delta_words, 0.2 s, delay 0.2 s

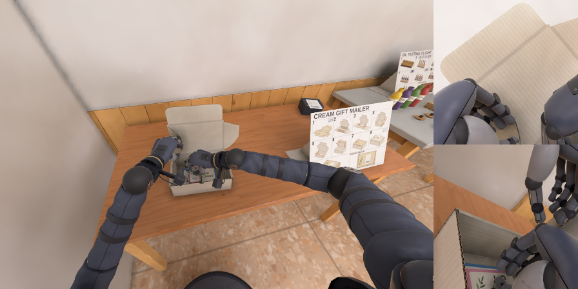R -101 533 392, -36 92 16, -86 -40 33, 9, tips 16 37 122, 21 61 126, 4 61 126, -12 62 122, -27 63 109. L -148 440 421, 12 80 59, -17 61 -78, 15, tips 15 -32 124, 20 -62 126, 4 -64 126, -12 -61 122, -28 -63 109. Base. Head -8 44. Camera 1379, 0 69 72, 100 0 0

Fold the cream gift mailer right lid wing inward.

R right 5 down 21 near 2 tipnear 1 tipright 1 open 37t500463504i500500500m500499500l500500500 L left 18 near 59 tipnear 10 cw 14 tipleft 3 close 1t501499500i500501500m499502500r500500500 B500500500
